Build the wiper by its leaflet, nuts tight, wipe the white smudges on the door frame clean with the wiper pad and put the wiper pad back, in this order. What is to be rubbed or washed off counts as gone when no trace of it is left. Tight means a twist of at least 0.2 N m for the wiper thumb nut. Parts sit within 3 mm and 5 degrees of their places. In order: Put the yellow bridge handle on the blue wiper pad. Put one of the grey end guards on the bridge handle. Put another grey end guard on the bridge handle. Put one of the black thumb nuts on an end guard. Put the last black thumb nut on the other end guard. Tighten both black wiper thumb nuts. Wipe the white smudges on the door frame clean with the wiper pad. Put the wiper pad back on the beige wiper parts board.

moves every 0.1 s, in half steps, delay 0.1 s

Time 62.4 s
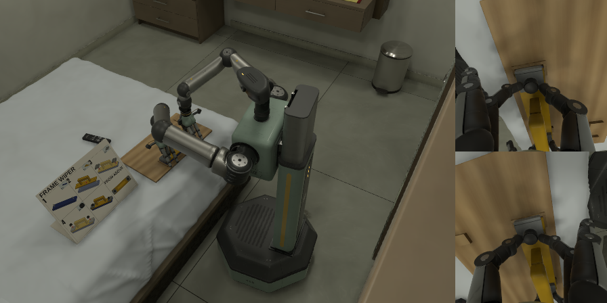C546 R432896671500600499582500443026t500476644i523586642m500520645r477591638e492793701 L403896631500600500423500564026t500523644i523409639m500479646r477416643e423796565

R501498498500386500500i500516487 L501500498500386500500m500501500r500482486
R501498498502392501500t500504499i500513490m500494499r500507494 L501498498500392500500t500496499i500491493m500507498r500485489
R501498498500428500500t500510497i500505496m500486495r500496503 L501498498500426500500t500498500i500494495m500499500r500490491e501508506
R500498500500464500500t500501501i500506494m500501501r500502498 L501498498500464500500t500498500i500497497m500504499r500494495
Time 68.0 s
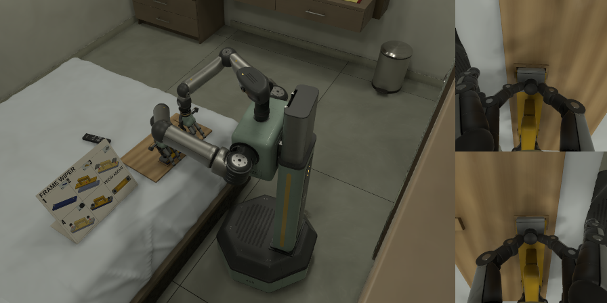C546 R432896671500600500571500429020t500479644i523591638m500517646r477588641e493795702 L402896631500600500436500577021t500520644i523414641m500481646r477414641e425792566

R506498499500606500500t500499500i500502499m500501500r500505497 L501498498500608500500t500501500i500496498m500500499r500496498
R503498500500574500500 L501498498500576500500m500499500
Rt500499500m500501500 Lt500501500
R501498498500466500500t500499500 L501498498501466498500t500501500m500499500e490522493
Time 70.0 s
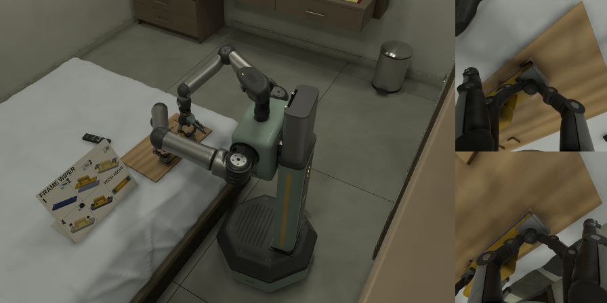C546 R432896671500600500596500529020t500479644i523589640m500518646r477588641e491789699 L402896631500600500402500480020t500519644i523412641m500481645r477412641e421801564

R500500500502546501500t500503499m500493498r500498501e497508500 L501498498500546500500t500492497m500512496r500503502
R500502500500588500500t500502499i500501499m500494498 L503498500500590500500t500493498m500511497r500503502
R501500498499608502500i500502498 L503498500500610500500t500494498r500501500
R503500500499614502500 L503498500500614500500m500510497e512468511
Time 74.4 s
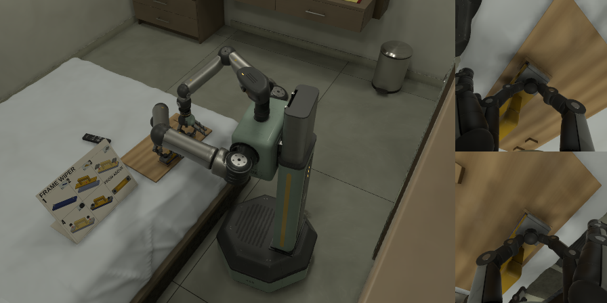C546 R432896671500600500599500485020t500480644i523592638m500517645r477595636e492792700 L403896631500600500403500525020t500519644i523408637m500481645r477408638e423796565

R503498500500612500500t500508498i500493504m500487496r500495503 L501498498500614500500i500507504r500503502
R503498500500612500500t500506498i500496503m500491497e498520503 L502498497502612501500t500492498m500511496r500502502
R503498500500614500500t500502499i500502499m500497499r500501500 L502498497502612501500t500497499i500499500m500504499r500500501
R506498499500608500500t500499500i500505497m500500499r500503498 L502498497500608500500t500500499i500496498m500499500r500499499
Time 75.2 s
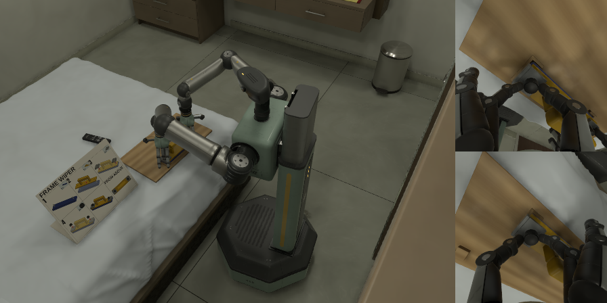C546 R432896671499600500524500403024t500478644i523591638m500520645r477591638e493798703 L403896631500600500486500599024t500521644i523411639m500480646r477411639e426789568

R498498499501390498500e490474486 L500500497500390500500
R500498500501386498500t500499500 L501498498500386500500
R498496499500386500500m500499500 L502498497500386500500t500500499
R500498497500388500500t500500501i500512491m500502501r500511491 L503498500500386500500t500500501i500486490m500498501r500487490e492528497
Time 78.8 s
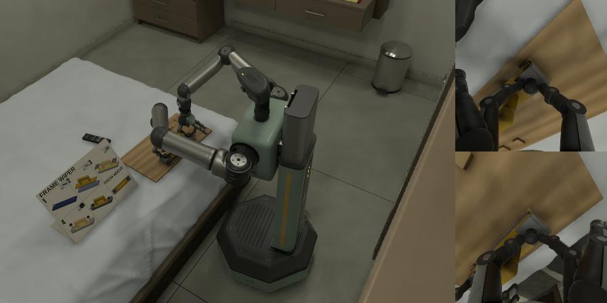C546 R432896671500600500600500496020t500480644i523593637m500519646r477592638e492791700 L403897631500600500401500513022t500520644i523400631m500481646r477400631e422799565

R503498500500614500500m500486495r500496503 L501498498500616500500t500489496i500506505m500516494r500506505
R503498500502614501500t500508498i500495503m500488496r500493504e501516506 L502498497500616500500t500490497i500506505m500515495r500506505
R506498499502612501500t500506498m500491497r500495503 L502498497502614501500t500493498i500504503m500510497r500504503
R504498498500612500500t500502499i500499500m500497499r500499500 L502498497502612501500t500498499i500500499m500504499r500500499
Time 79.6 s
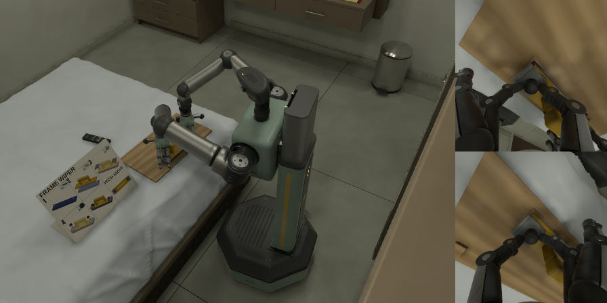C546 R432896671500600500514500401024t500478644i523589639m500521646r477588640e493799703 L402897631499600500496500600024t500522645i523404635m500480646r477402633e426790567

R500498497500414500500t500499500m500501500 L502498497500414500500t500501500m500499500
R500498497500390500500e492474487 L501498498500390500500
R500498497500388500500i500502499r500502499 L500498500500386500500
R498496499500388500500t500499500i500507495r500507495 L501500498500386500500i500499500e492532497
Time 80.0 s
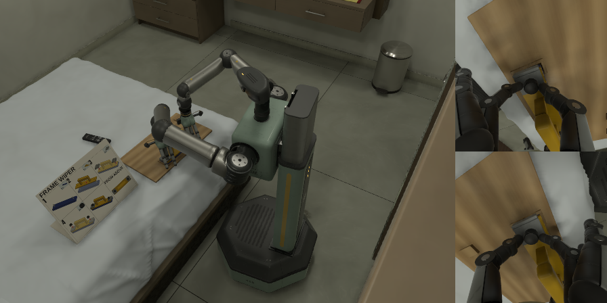C546 R432896671500600500569500427026t500477644i523590639m500521646r477589640e492794701 L403897631500600500439500579026t500523645i523404634m500479646r477402634e423796565

R500498500500388500500t500500501i500513490m500500501r500513490 L501498498500386500500t500499500i500494495m500499500r500495495
R498498499502388501500i500511491m500499500 L501498498500386500500t500498499m500503499r500496496
R500498497502392501500t500504499i500505496m500494498r500507494 L501500498500392500500t500494498i500499499m500509497r500500499e499512502
R501498498500426500500t500509497i500498502m500486495r500500499 L501498498500428500500t500489497i500506505m500516495r500506505
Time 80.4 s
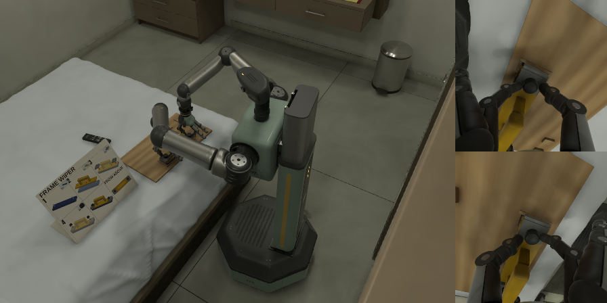C546 R432896671499600500600501503027t500477645i523601631m500522647r477600632e491790699 L403897631500600500400500505026t500522644i523399631m500479646r477399631e421801564

Rt500512496i500494505m500481493r500495504 L500498500500472500500t500488496i500506505m500518494r500506505
R500498500500534500500t500509497i500493505m500486495r500494505 L501500498500534500500i500506505r500506505
R501498498500586500500t500509497i500493505m500486495r500494505 L501498498500586500500t500489496i500507505r500507505
R503498500500608500500t500509497i500493505m500486495r500494505e501522508 L503498500500610500500i500507505m500515495r500507504
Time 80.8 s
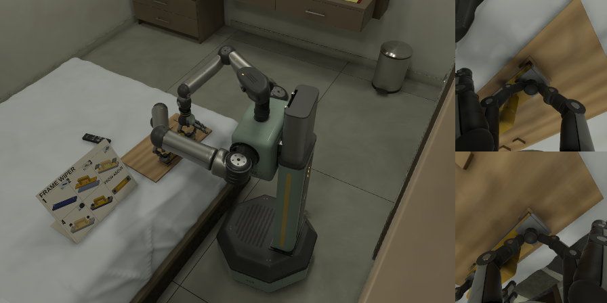C546 R432896671500600500600500505020t500480644i523595635m500518645r477596634e492791700 L402897631500600500400500504020t500520644i523405636m500482645r477406636e422799565

R503498500500612500500t500510497i500493504m500485495r500493505 L503498500500614500500t500490497i500507504r500507504
R504496501502614501500t500509497i500493504m500487496r500493504 L506498499502616501500i500506504m500513496r500507504
R504498501500614500500t500507498i500496502m500490497r500497502e501520506 L504498501503614500500t500493498i500503502m500509497
R506498499500614500500t500502499i500502499m500497499r500503498 L506498502501616498500t500498499i500499499m500503499r500499500
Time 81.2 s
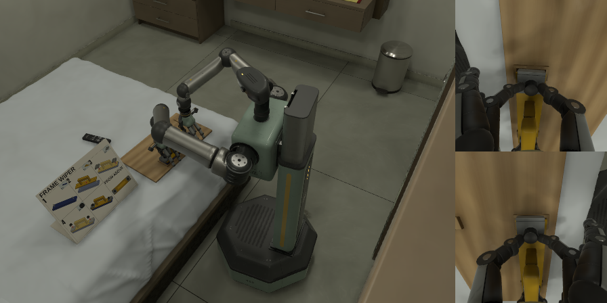C546 R432896671499600500571500429020t500480644i523587640m500518646r477588640e493795702 L402897631499600500436500577019t500519644i523413641m500483645r477414641e424793566

R506498499500606500500t500499500i500505498m500500499 L508498503500610500500t500501500i500497498m500499500r500496498
R506498499500572500500m500500499r500504498 L509498501500574500500t500502500
Rt500499500i500502499m500500499 Lt500502500m500499500e499506502
R501498498500468500500t500499500m500500499 L502500497500468500500t500502500
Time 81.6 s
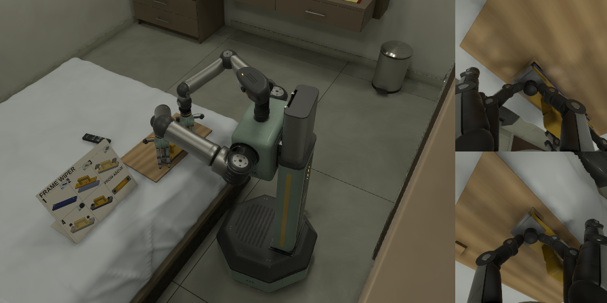C546 R432896671499600500514500401024t500478644i523592638m500520646r477593637e493799703 L403896631500600500496500600024t500521644i523411639m500480646r477411640e426789567

R500498497500416500500i500501499 L501500498500414500500
R500498497500392500500i500500499e490476486 L501498498500390500500m500500499
R501498498501388498500 L501498498500386500500
R498496499500386500500 L500498497500386500500e492528497
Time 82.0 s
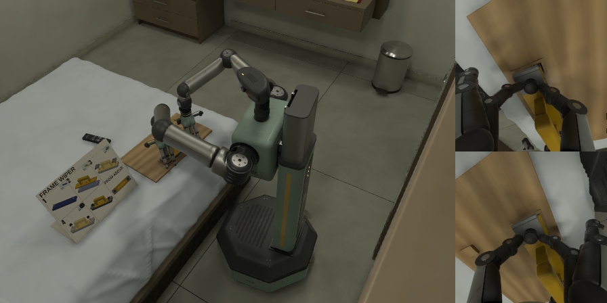C546 R432896671500600500568500427025t500477644i523591638m500520645r477591638e492794701 L403897631500600500439500579025t500522644i523411639m500479645r477411640e423796565

R498498499500386500500 L498498499500386500500
R500498500500388500500 L500498500500388500500
R498498499500394500500 L501500498500394500500e497522500
R500498497500428500500 L501498498500426500500m500501500
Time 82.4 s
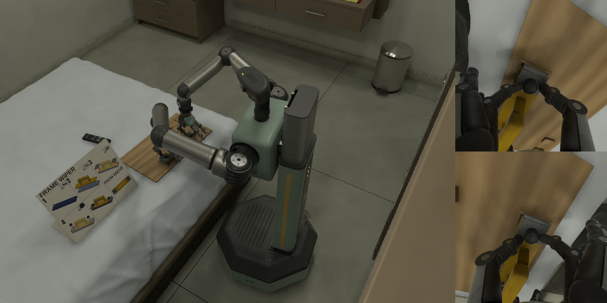C546 R432896671500600500600500503026t500477644i523591638m500521645r477591638e491790699 L403897631500600500400500506026t500522644i523411639m500479645r477411639e421801564

R501496498502464501500m500498501 L501498498500462500500
R500498500502486501500 Lm500502500
hold
L501498498500500500500
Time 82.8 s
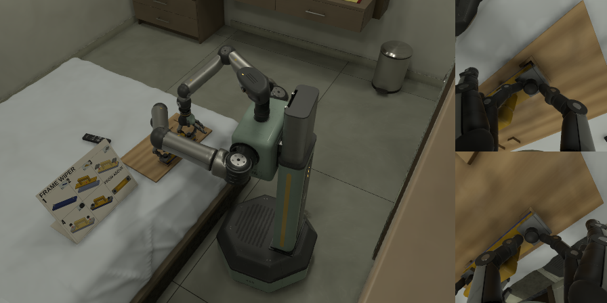C546 R432896671500600500596500529026t500477644i523591638m500522646r477591638e491789699 L403897631500600500402500480026t500522644i523411639m500479645r477411639e421802564

Rm500497499
Rt500499500
R502500501 L500500500
R502500504t500501500i500511492m500499500r500511491 L499500502t500500501i500487490m500498501r500486490
R502500504t500504500m500501500 Lt500497501
Li500489491m500498501
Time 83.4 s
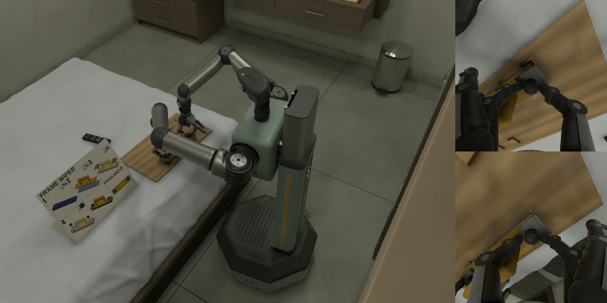C546 R432896671499600500596500529026t500477644i523596634m500521646r477595635e492789699 L402897632500600500402500480027t500522644i523405635m500478646r477404635e422802564

R501500498500502500500t500504500 L503498500500502500500t500496500
Rt500507497i500499501m500487496r500501499 Lt500497499i500499499m500506499r500498498
R503498500500502500500t500515493i500495504m500473489r500498502 L503500500500502500500t500488495i500504503m500520493r500501500
R503498500500508500500t500522489i500494505m500464482r500494505 L501500498500508500500t500480491i500506505m500532485r500504503
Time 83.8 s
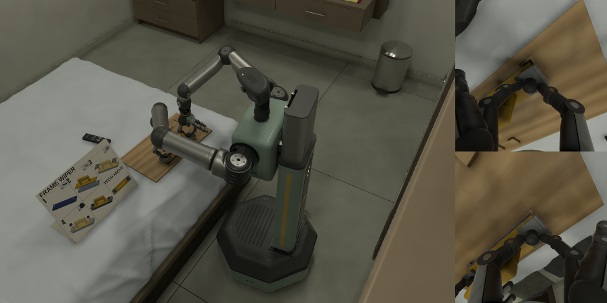C546 R432897672499600500596500528021t500480644i523600631m500519646r477600632e492789699 L402897632500600500402500481022t500520645i523399630m500480646r477400632e422802565

R503498500500538500500t500522490i500494505m500467483r500493506 L501498498500536500500t500476489i500506505m500535482r500506505
R501498498500570500500t500523490i500494505m500467483r500492506e499512504 L501498498500564500500i500506505m500535482r500505504
R501496498500586500500i500493505 L501498498502580501500i500506505r500504503
R503496500500588500500i500493505r500496502 L503498500502582501500i500507505
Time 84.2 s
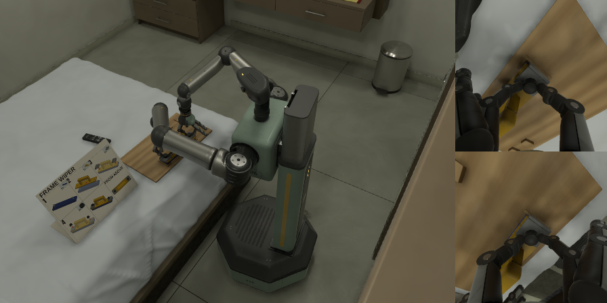C546 R432897672500600500600500492019t500481644i523594636m500518645r477591638e492791700 L402897632500600499401500513019t500518644i523405635m500481646r477407637e422799565

R503498500500588500500 L502498497500582500500t500479490i500507504m500532483r500503502e509478509
R503498500502582501500i500495503 L504498498500578500500i500506504m500531485
R503496500502552501500 L503498500500550500500t500480491i500506504m500530485
Li500507504m500530486r500501501
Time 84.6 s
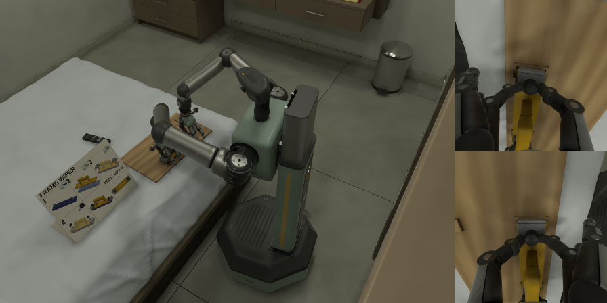C546 R432897672500600500577500437019t500481644i523587641m500518645r477585643e493795702 L402897632500600500423500564019t500518644i523412640m500481646r477411640e424795566

R501498498500502500500i500498501r500504497 Lt500481492i500503502r500502501
Ri500497501 Lm500529486r500501501
Li500501500
Rt500522490i500497501 Li500500499r500497498
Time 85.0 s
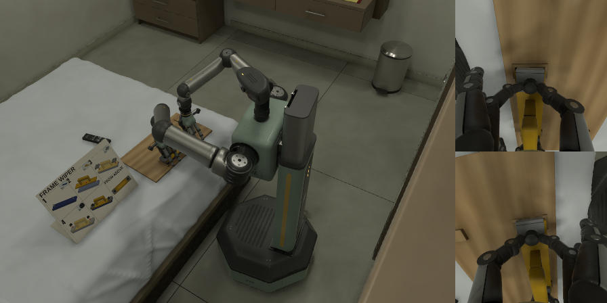C546 R432897672500600500575500434019t500481644i523583643m500518645r477584643e493795702 L402897632500600499425500566019t500518644i523417643m500481646r477414642e424795566

Ri500496502
Li500502501
R501496498500506500500i500496502 L502498497500508500500t500482492i500505502m500528487
R503496500500540500500e498502499 L502498497500540500500
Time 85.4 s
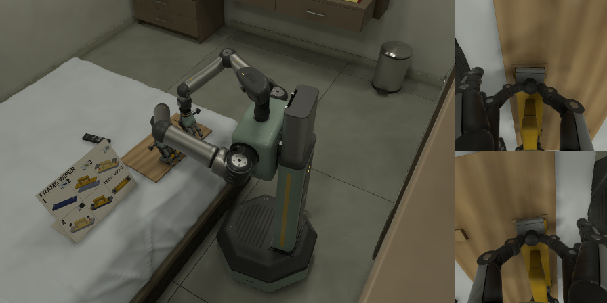C546 R432897672500600500574500433019t500481644i523579645m500518645r477584643e493795702 L402897632500600499426500567019t500518644i523419644m500481646r477413642e424795566

R503498500500568500500 L501498498500570500500
R502498501502550501500 L502498497500554500500
R500498500502520501500
L502498497t500480491m500529486
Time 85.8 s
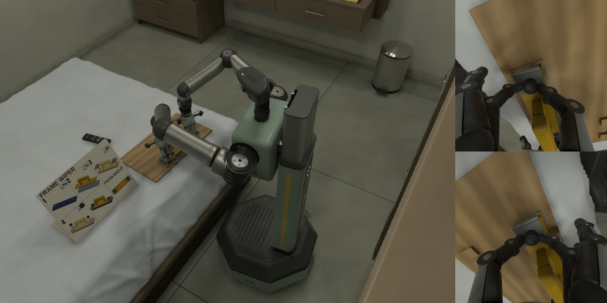C546 R433897672500600500549500413019t500481644i523578645m500519646r477584643e493797702 L403897632500600499452500588019t500518644i523422645m500481646r477413642e425792567

R500496500
hold
hold
R500498500500538500500 L501498498501540498500
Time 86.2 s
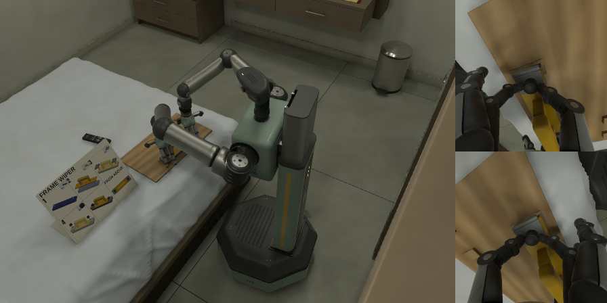C546 R433897672500600500548500412019t500482644i523578645m500519646r477584643e493797702 L403897632500600499452500588019t500518644i523422645m500481646r477413642e425792567

R502498501500570500500 L502498497501574498500
R502496501500554503500 L504498498500556500500
hold
hold
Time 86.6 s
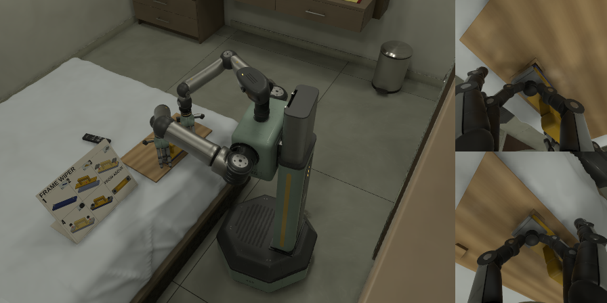C546 R433897672499600500516500401020t500482644i523578645m500519646r477584643e494799704 L402897631500600499485501599018t500518644i523422645m500482645r477413642e426790568

R498498499500502500500 Lt500482492m500527487
hold
hold
R498498499502500501500t500511496m500482493r500503498
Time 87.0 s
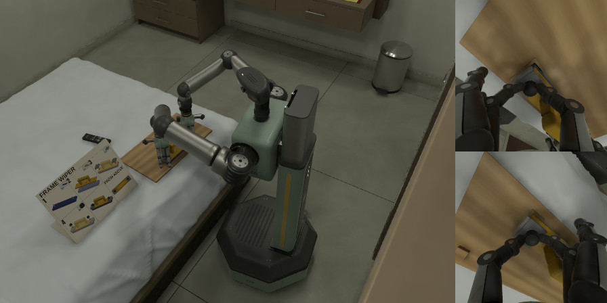C546 R433897672500600500515500401020t500482644i523578645m500519646r477584643e494799703 L402897631500600499485501599018t500518644i523422645m500482645r477413642e426790568

R498498499502498501500t500499500m500499500r500501500
Rm500500501
R500498500500498500500t500499500m500501500
hold
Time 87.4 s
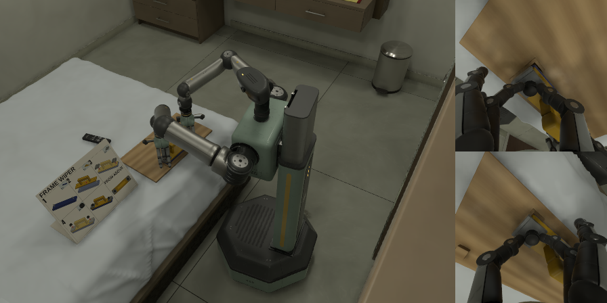C546 R433897672500600500517500401024t500480644i523578645m500522647r477584643e494799703 L402897631500600499485501599018t500518644i523422645m500482645r477413642e426790568

R498500499500492500500t500499500i500502499
R500498497500462500500t500497500i500505498m500501500r500503498e495490494
R500498497500428500500
R501498498500412500500r500502499
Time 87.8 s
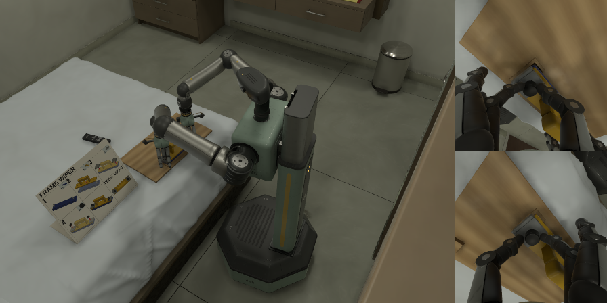C546 R432897672500600500543500410027t500478644i523582644m500523646r477586642e493797703 L402897631500600499485500599018t500517644i523422645m500482645r477413642e426790568

R500498500500410500500t500499500r500500501
R498498499500412500500r500500501e492482490
R501498498500412500500m500499500r500501500
R501498498500410500500r500501500
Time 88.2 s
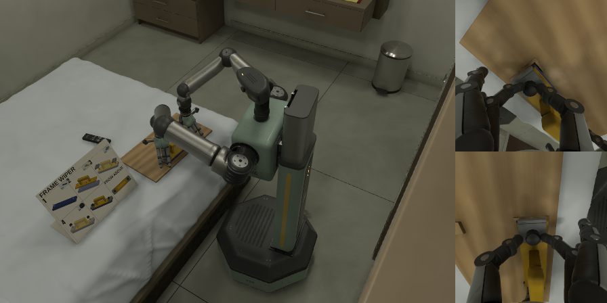C546 R432896672500600500590500457028t500477644i523583643m500524647r477587642e492793701 L402897631500600500485500599018t500517644i523422645m500482645r477413642e426789568

R501500498500412500500i500501499r500501499
R500498500500412500500i500504497r500504497e492480487
R500498500500416500500
R501498498500448500500
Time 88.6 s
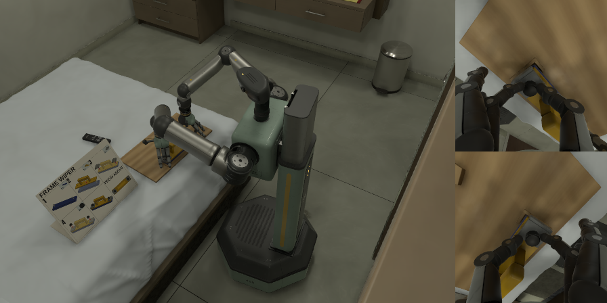C546 R432896672500600500598500521028t500477644i523585641m500523646r477586642e492789699 L402897631500600500485500599017t500517644i523422645m500482645r477413642e426789568

hold
Rr500505497
R501498498502500501500
hold
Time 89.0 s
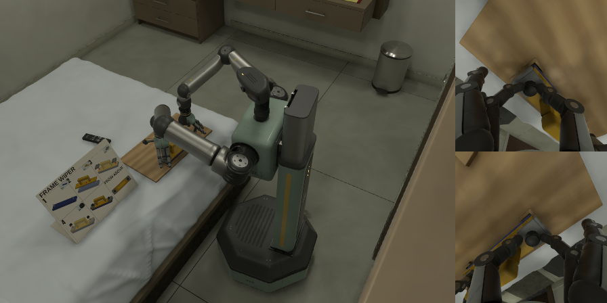C546 R432897672500600500596500529028t500477644i523587640m500522646r477588640e492789699 L402897631500600500485500599017t500517644i523422645m500482645r477413641e426789568

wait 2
R504498498 Lt500491497m500514495r500499499
R506498495t500499501i500516489m500499500r500512490 Lt500501500m500501500r500499500
R506498495t500503501m500495500 L507498500500500500500m500499500
Rr500511491 L507500500500498500500t500501500r500499499
